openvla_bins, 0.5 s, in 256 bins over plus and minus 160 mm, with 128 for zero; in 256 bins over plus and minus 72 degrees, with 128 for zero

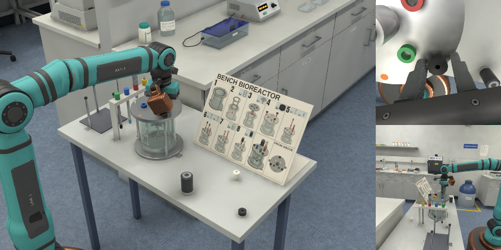R -86 -45 1656, 3 84 55, 97 11 -23, 35. Camera 1072, -3 -84 -55

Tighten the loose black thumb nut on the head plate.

128 128 128 125 39 70 80
